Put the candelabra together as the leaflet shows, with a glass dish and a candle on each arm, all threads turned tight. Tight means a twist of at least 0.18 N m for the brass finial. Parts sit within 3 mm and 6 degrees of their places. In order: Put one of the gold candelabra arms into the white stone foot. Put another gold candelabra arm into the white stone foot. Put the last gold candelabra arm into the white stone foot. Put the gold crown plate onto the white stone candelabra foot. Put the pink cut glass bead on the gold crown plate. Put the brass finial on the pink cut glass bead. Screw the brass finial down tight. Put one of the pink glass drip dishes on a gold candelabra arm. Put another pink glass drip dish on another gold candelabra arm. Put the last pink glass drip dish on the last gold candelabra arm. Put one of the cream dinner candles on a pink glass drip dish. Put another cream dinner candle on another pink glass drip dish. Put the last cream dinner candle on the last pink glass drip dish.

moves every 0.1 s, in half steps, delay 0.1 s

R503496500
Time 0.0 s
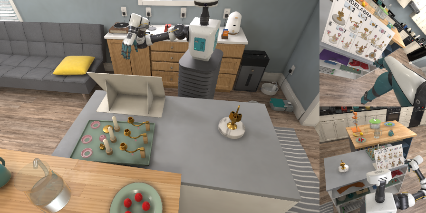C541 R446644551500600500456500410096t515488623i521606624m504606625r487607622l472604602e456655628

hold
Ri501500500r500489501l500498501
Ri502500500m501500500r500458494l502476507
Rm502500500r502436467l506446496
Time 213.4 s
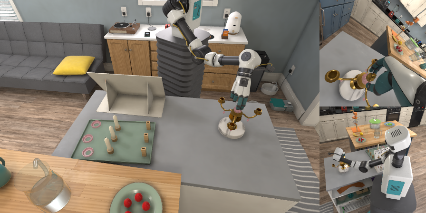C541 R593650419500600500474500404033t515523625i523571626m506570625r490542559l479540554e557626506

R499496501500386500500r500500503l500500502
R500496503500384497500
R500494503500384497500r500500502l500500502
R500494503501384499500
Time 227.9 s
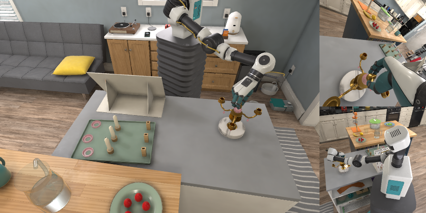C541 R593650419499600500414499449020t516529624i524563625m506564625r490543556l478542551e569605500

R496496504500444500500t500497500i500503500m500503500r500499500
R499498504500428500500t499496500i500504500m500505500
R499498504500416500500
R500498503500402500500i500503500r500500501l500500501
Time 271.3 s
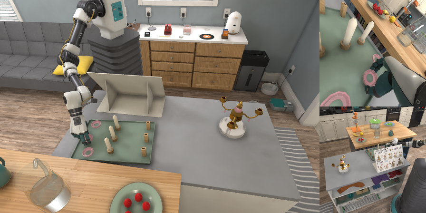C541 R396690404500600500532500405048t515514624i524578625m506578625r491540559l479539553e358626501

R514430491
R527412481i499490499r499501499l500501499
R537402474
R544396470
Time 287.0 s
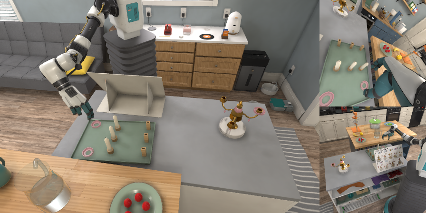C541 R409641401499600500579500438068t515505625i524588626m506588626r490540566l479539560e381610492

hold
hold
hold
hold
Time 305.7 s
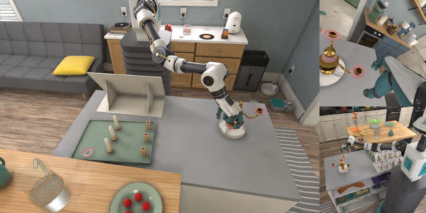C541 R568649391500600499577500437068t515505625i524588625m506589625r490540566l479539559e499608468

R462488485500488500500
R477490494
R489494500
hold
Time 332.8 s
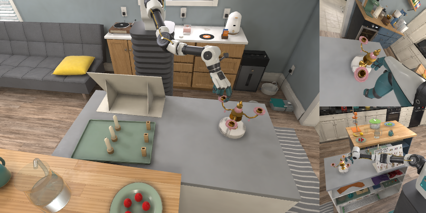C541 R573652441500600501552501414068t515505625i524589625m506589625r490541566l478539559e505611520

R452502489500520500500
R465502493500514500500
R480500500500508500500
R490498501500504500500
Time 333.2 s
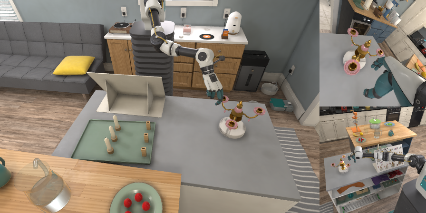C541 R564654438500600501541500409068t515505625i524589625m506589625r490541566l478539560e496609517

hold
hold
hold
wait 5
B499499499
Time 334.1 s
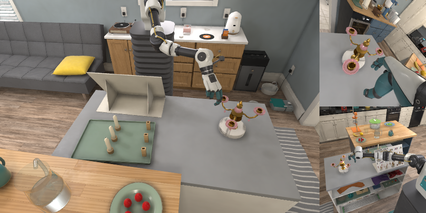C541 R564654438500600501540501408068t515505625i524589625m506589625r490541566l478539560e495609517

B494498495
B487495488
B480492482
B473490477
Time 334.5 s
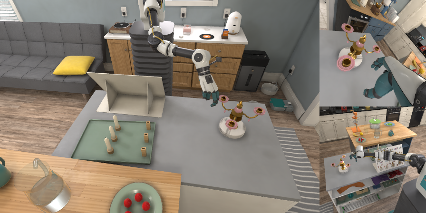C541 R556654435500600501538501407068t515505625i524589625m506589625r490541566l478539560e490609516

B467488472
B463486468
B459484465
B456483462
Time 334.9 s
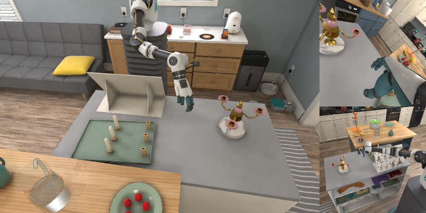C541 R522654426500600501529501404068t515505625i524589625m506589625r490541566l478539560e466609513

B455483460
B454483459
B453483460
B455484461
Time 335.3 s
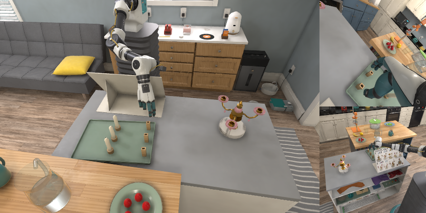C541 R477654419500600501518501402068t515505625i524589625m506589625r490541566l478539560e432609512

B458485463
R501496504 B461486466
B466487470
B472489475
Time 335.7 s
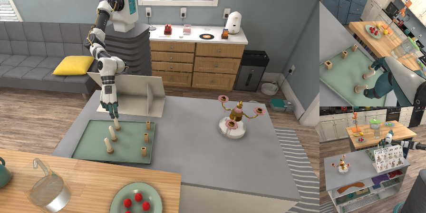C541 R435654418501600501507501400068t515505625i524589625m506589625r490541566l478539560e400609515

B478491481
B484494487
B491497492
hold
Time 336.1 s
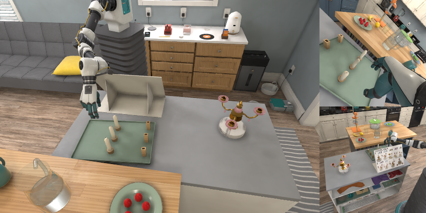C541 R414654418501600501502501400068t515505625i524589625m506589625r490541566l478539560e382609518

B499498502
B497496504
B494495506
B492493507
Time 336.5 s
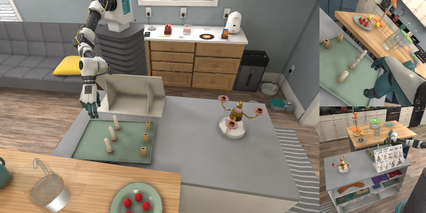C541 R415654418500600501502501400068t515505625i524589625m506589625r490541566l478539560e381609517

B490491509
B488489511
B487487513
B485486515
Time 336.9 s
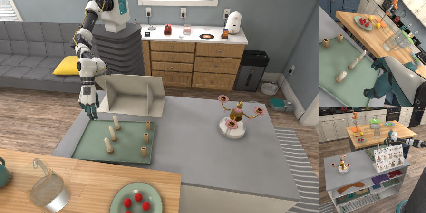C541 R414654416500600501505501400068t515505625i524589625m506589625r490541566l478539560e378609515

B483484517
B481482518
B480481519
B478479521
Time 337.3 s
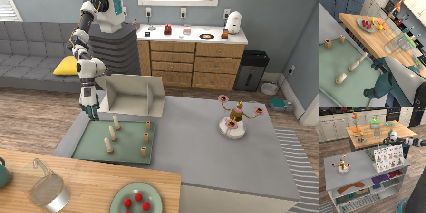C541 R415654414500600501510501401068t515505625i524589625m506589625r490541566l478539560e374609511

B477478522
B475476524
B474475525
B473474526
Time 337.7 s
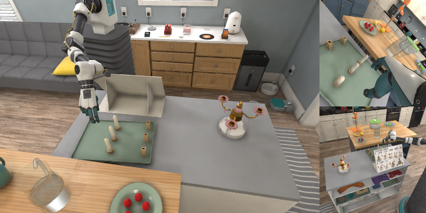C541 R417654410500600501517501402068t515505625i524589625m506589625r490541566l478539560e369609504

B472473527
B471472528
B470471529
B469470530
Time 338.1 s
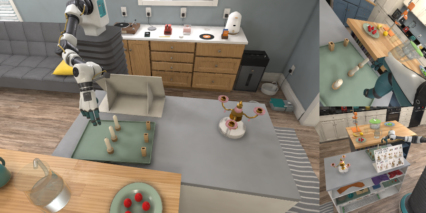C541 R419654406500600501525501403068t515505625i524589625m506589625r490541566l478539560e364609496

B468470530
B468469531
B468469531
B468469531
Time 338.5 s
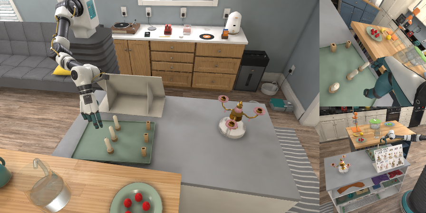C541 R421654402500600501534500406068t515505625i524589625m506589625r490541566l478539560e358609487

B468468531
B468468532
B467469532
B467469531
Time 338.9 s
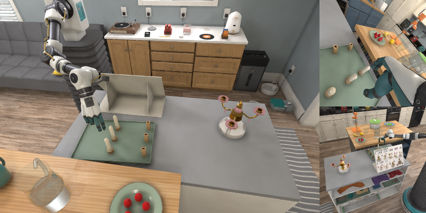C541 R424654397500600501543501410068t515505625i524589625m506589625r490541566l478539560e353609476

B468469531
B468469531
B469470530
B470471529
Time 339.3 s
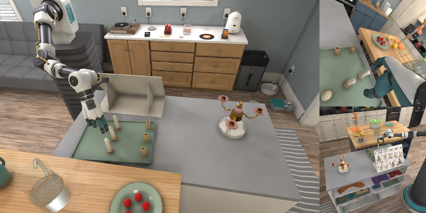C541 R427654393500600501551501414068t515505625i524589625m506589625r490541566l478539560e350609465

B471472528
B472473527
B473474526
B474475525
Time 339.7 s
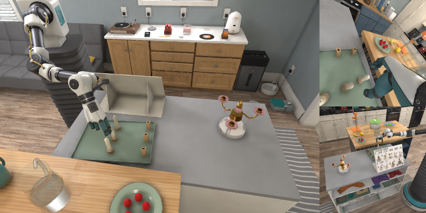C541 R430654390500600501558501419068t515505625i524589625m506589625r490541566l478539560e347609455

R499496504 B475476524
B477478523
B478479521
B479480519
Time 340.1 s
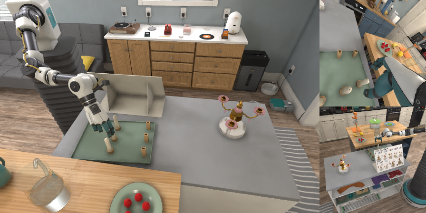C541 R433654388500600501563501422068t515505625i524589625m506589625r490541566l478539560e346609446

B481482518
B482483517
B484485515
B486487513
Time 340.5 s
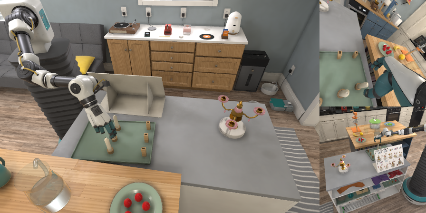C541 R435654386500600501567501426068t515505625i524589625m506589625r490541566l478539560e345609439

B489489511
B490491510
B492493508
B494495506
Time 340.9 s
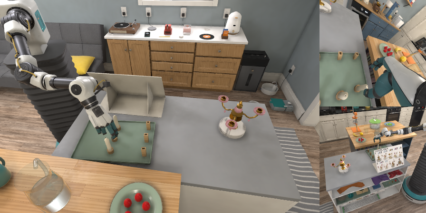C541 R437654385500600501570501429068t515505625i524589625m506589625r490541566l478539560e344609435

B496496504
hold
hold
hold
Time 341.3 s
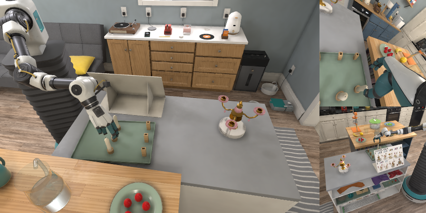C541 R438654384500600501571501429068t515505625i524589625m506589625r490541566l478539560e344609433

R487502504500504500500t500502500i500496500m500498500
R475510503500510500500t500511500i500487500m500488500
R463520500499516499500t500511500i500487500
R460526500499516499500t500511500i500487500m500488500
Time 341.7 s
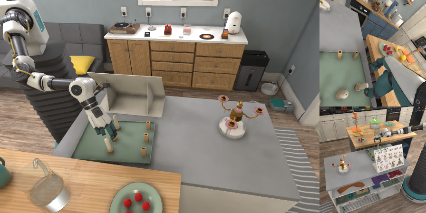C541 R435656385500600501567501426056t515511625i524581625m506582626r490541566l478539560e342609432

R470530502500512500500t500509500i500495500m500495500
R486528503t500502500i500496500m500495500
R496520504t500503500m500496500
R499506504499500501500t500502499m500498499
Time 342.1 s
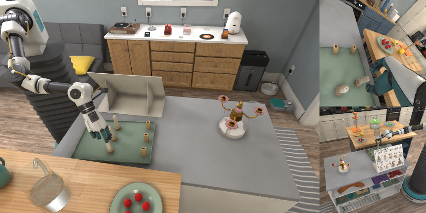C541 R430662384500600501562500422039t515520625i524573625m506574625r490541566l478539560e337609430

Rt501512497i499495499m500495498r500500498l500500498
Rt500504499i499499500m500498499r500499500l501500500
Rt501509498i499496499m500495499r500500498l501500498
Rt500495502i500503501m500502502r500500501l500500501
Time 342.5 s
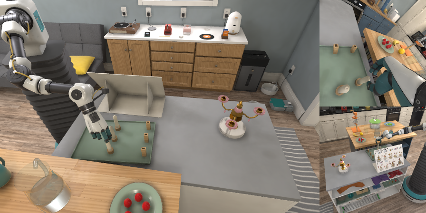C541 R431663384500600500562500422027t515527623i523569625m506569624r490540565l479539559e337610430

Rm500502501l500500501
hold
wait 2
R497510503
R499526501
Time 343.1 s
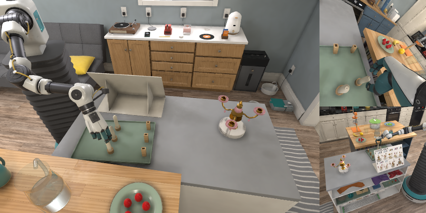C541 R431663384500600500562500422034t515522625i523571626m506571625r490540566l479539560e337610430

R499538504
R500540503
R497534503
R497526503
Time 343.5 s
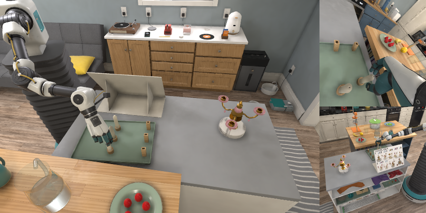C541 R431670384500600500562500422034t515522625i523572626m506571625r490540566l479539560e339615434

R497514503
hold
hold
hold
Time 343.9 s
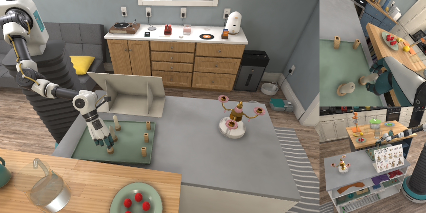C541 R431674384500600500562500422034t515522625i523572626m506571625r490540566l479539560e340617436

Rt500507500i500495500m500496500
hold
Rt500507500i500494500m500496501
Rt500506500i500494500m500496500
Rt500505500i500494500m500495500
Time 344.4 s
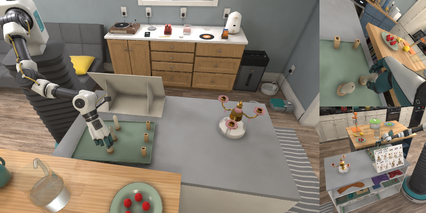C541 R431674384500600500562500422023t515529625i523567626m506567625r490540566l479539560e340617436

Rt500505500i500494500m500494500
Rt500505500i500494500m500495500
Rt500501500i500499500m500495500
Rt500506498i500497499m500499499
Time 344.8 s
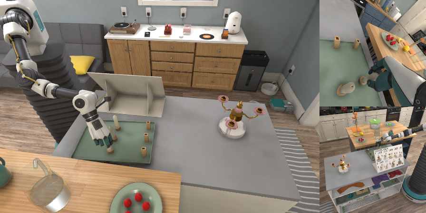C541 R431674384500600500562500422015t515532625i524562626m506562626r490540566l479539560e340617436

Rt501512496i499495498m500497498r500500498l500500498
Rt501516495i499493498m500496497r500500497
Rt501512496i499494498l501500497
Ri499493498m500494498r500500497
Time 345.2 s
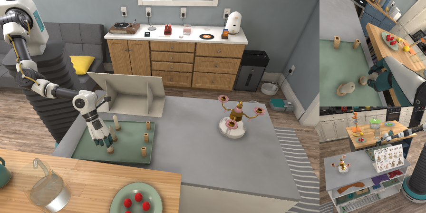C541 R431674384500600500562500422012t515534625i524561626m506562625r490540564l479539558e340617436

Rr500500497l501501497
Rt501512497
Rr500500497l500500498
Rt502513496l500500498
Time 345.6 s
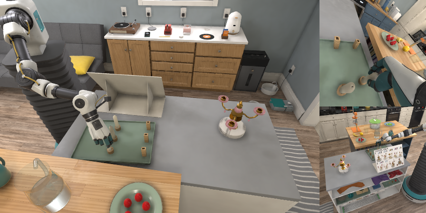C541 R431674384500600500562500422012t515533625i524560626m506561625r490540561l479540555e340617436

R497492503r500501497l500500498
R497478503t502514495m500494497l500501498
R500460503i498493497l500501498
R501444507i498492497m500493497r499501498
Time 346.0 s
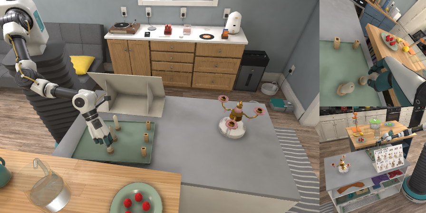C541 R431672384500600500562500422012t515534624i524560626m506561625r491541558l479540552e340617436

R506436514l500501499
R519428530
R531422545t502515496r500502499
R539418555t502516495
